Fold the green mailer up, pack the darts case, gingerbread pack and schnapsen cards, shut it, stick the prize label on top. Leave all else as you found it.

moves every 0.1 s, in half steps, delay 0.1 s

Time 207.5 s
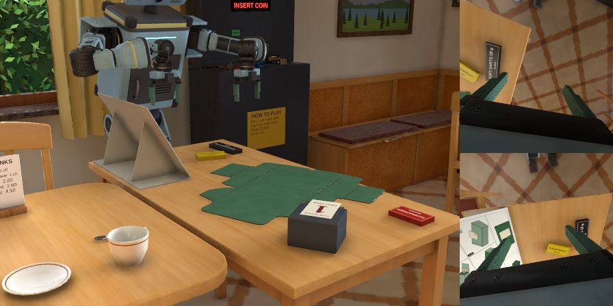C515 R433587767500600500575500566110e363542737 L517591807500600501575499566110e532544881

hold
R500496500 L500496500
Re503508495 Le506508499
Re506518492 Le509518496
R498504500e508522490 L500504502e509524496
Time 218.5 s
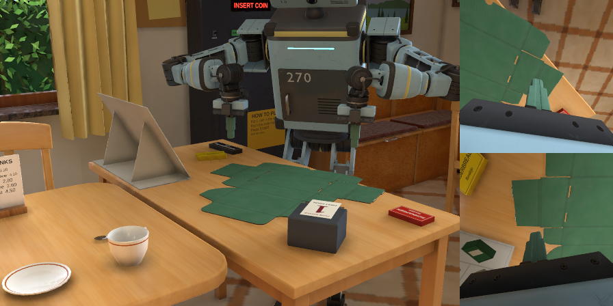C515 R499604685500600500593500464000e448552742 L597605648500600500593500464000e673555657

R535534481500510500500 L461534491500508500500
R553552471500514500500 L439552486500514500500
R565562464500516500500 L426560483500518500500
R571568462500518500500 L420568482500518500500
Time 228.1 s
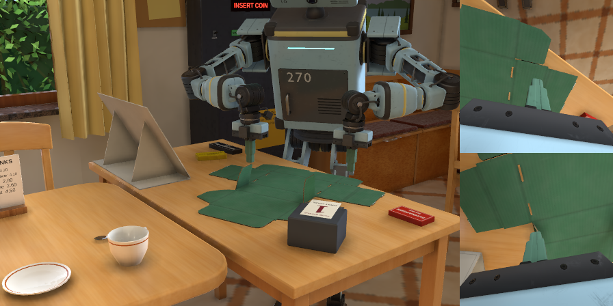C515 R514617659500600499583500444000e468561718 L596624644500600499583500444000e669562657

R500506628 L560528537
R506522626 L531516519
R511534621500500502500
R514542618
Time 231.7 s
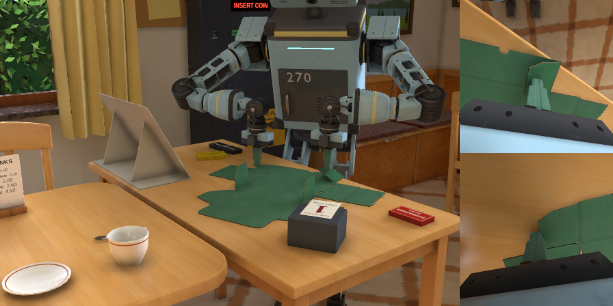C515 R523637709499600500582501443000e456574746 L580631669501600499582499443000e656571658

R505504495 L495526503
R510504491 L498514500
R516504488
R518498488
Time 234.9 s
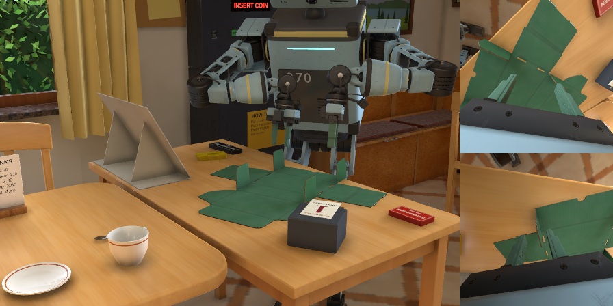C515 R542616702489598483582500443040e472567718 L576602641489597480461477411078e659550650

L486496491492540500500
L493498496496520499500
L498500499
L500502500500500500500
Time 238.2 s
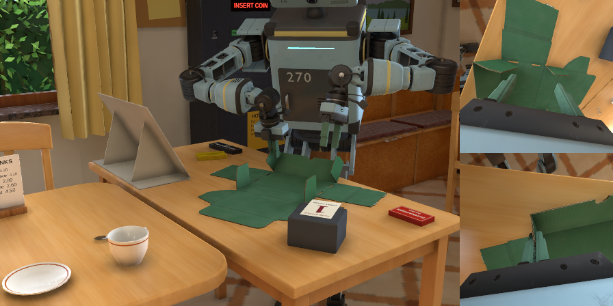C515 R536624691519594527582500443002e466563722 L575602638485597478445474421078e660549650

R490502486539500472500 L500506500
R490502486537498475500 L500516500
R491504488534498477500 L500524500
R490504486532500478500 L500524500
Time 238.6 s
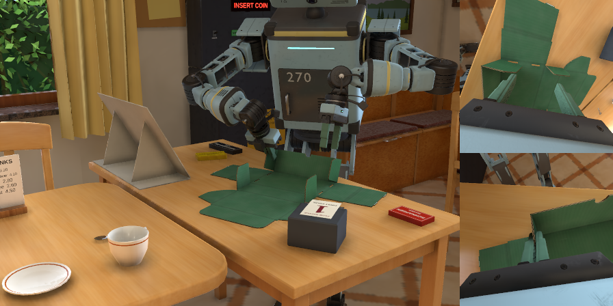C515 R534624688534580549582500443002e469566721 L575604638485597478445474421078e660549651

R491506488530500478500 L500522500
R494506491526500481500 L500522500
R496504493517500486500 L500526500e500506500
R498504499509500494500e510500491 L500534500e499508502
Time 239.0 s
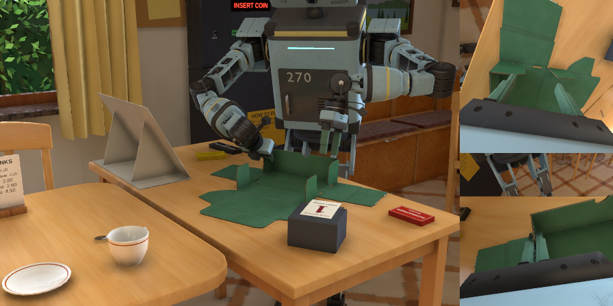C515 R533625685545561565582500443002e477571717 L575609638485597479445474421078e660552651

L500534500
R500500500 L500524500
R502500508 L502516508
R503498522 L504510524
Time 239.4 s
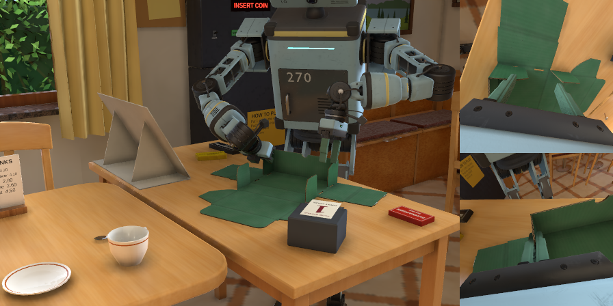C515 R532625685547558567582500443002e478571716 L575615638485596478445474421077e659554652

R504500534 L507510537
R505500538 L508508541
R503498530500500498538 L508508533
R501498514
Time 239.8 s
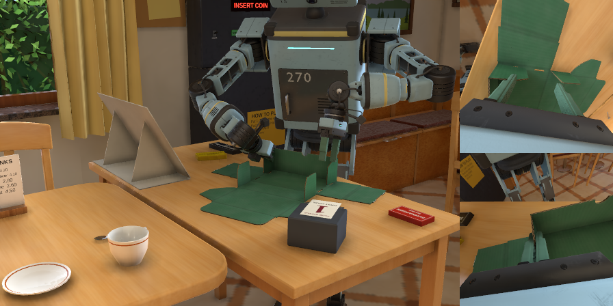C515 R533626692547558567582500443002e473572721 L575615645485597479445474421077e660555652

L503510505
R500500498502500500500
hold
hold
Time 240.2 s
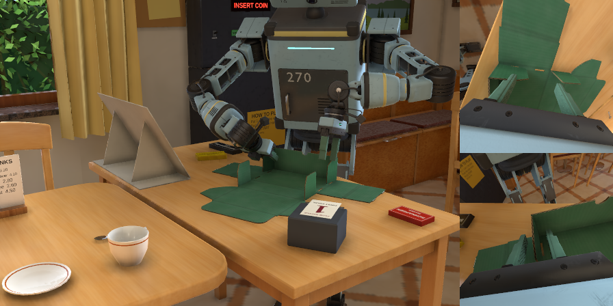C515 R533625693547557567582500443040e473572721 L576615646485597479445474421077e660555652

hold
hold
R484498475486500510500
R465496449472500519500
R447494424463500525500
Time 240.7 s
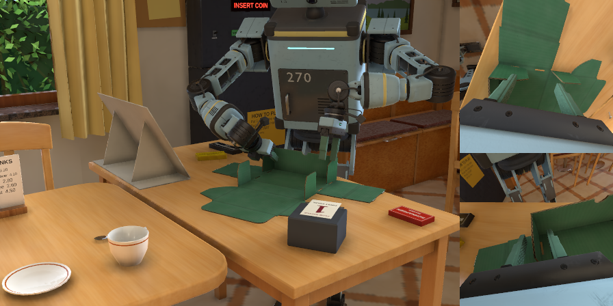C515 R531625690544564563582500443040e471569720 L576615646485597479445474421077e660555652

R440500412463500527500
R440506412470500522500e507464471 L502510501
R446516421480500513500e520476471
R450522428488500509500e529488468
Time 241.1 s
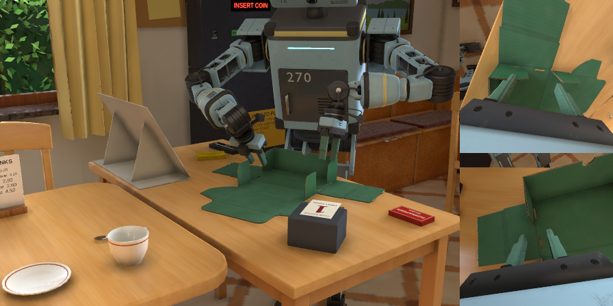C515 R518626671532583545582500443040e473562715 L576615646485597479445474421077e660555652

R454522431490500509500e539494466
R462520443491500506500e538496470
R471514458493500504460
R485510479
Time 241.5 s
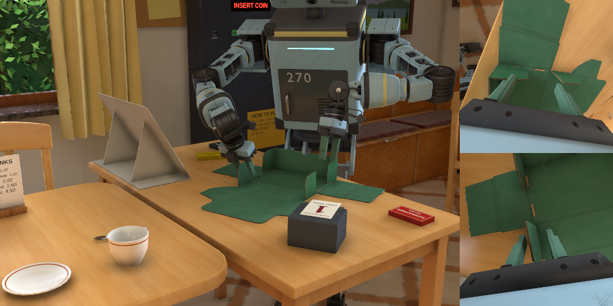C515 R510629659528587540582500443040e479561709 L576615646485597479445474421077e660555652

hold
hold
hold
hold
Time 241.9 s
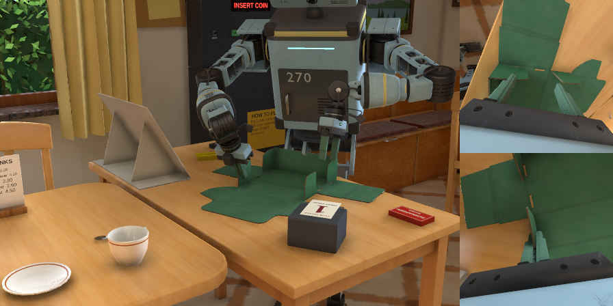C515 R508631656527588539582500443002e481561708 L576615646485597479445474421077e660555652

R502500500499500502500
R502496500490500509500
R502490501480500513500
R503488505475500516500
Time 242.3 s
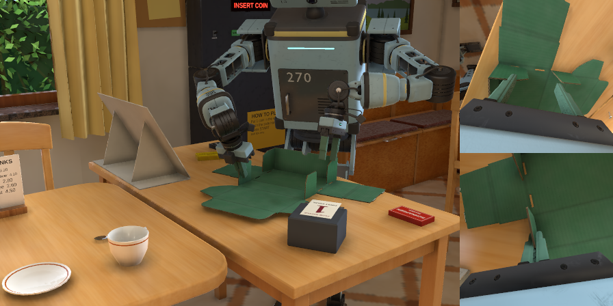C515 R508630656523591534582500443002e479560709 L576615646485597479445474421077e660555652

R506486507472502519500
R506486507468502522500
R506486509467500524500
R507486511465500525500
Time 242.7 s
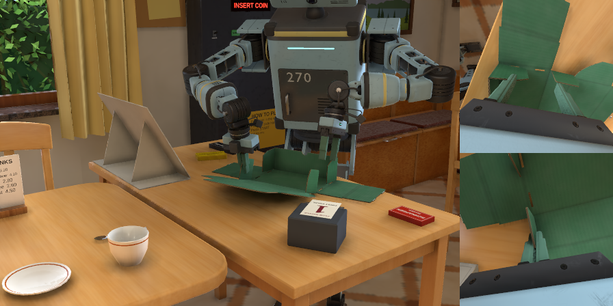C515 R510626659507599510582500443002e467556717 L576615646485597479445474421077e660555652

R507488511463500525500e472480519
R507490513461500528500
R508490515461502528500
R508492515461502528500
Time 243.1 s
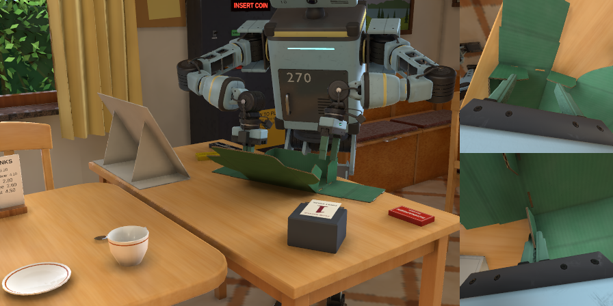C515 R512624662488598482582500443002e462553721 L576615646485597479445474421077e660555652

R508496515461500528500
R510498514461500528500
R510498514461502528500
R510500514463502527500e522522489
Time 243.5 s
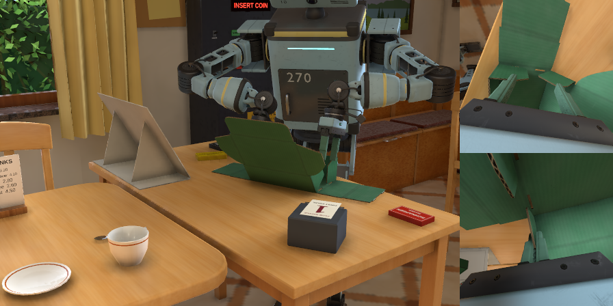C515 R515623665472587459582500443002e463556721 L576615646485597479445474421077e660555652

R508502515465500525500e523522486
R507502513467500524500
R507504513470500522500 L504512501502500500500
R507502511472500519500 L505516503507500494500
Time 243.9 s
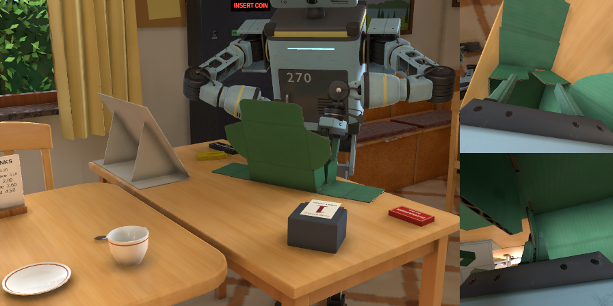C515 R517623669458568440582500443002e468561718 L576615646485597479445474421077e660555652

R506504509477500516500 L503520503514500488496
R503504505486500512500 L503522503517502486500
L502522501520502487500
L505522503520500487500
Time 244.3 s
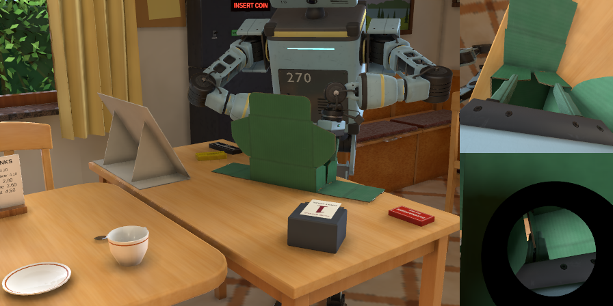C515 R518624671453555431582500443002e473566717 L576616646493599490443488419072e657555651

R500500498498502500538 L505522503516500488500
L503518503508500492500
L503516505503500497497
L503516503501500498497
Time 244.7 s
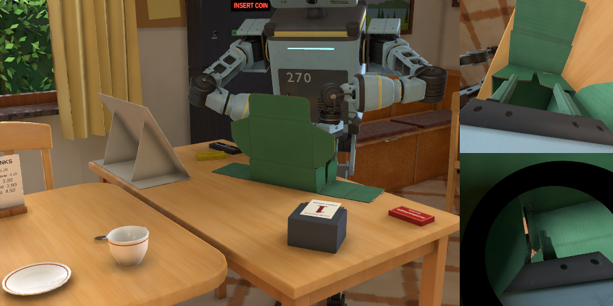C515 R518624671452555431582500443026e473567717 L576617646499600499443499418073e653555651

hold
hold
R502496501502500500500
R510478514509498494500e493484498
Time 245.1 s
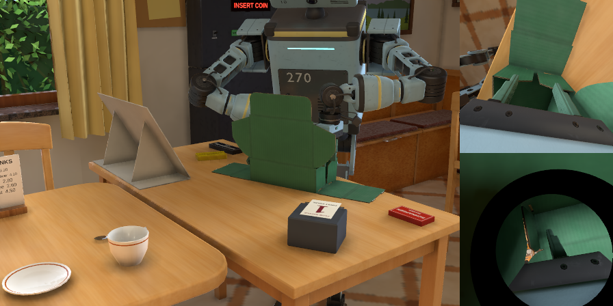C515 R518624671452554431582500443040e473567717 L576618646500600500443500418069e653555651

R514460532518500488500e482474502 L502514501500500500494
R502452551535500475500e454462523 L502516501
R484452563553500465460e426450551 L502514500502500500493
R455470570562500458500e405442583 L502516500501500498500
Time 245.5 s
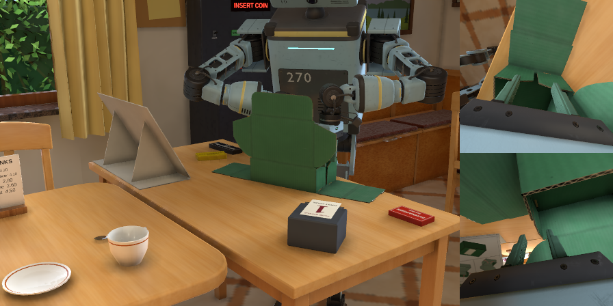C515 R519615679461573444582500443039e468562719 L576618646499600500443499418058e653555651

R432492574563500456500e400442613 L502514500500500498494
R418514577561500454500e411452633 L501514498
R412524577556500458500e432462634
R410536571540500470500e455476620
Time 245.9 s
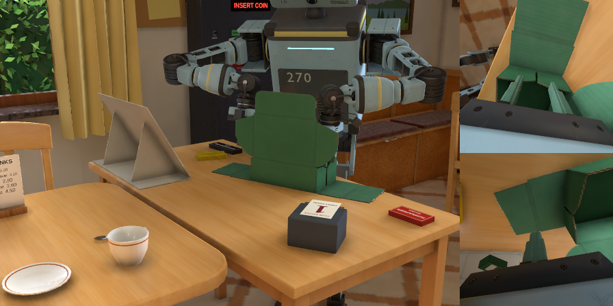C515 R502615698492599489582500443000e445548748 L576619647500600500443500418052e653556651

R416546561524500482500
R435546547
R456536531504500499500
R477520516
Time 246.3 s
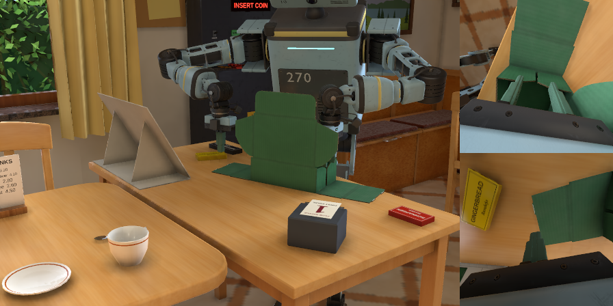C515 R489623708500600499582499443000e441547763 L576619647500600500443501418052e653556651

hold
R498502499
hold
R500504498
R500524498
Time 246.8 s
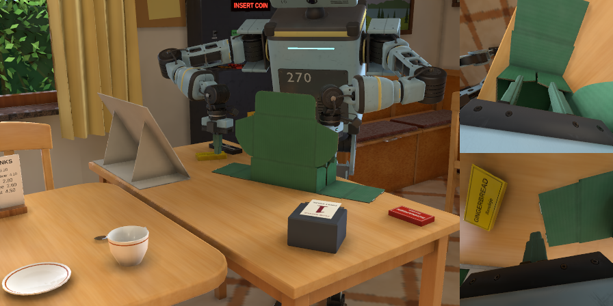C515 R487625709500600500582500443000e441547766 L576619647500600501443501418052e652556651

R500544500
R500550500
R500546500
R501536498
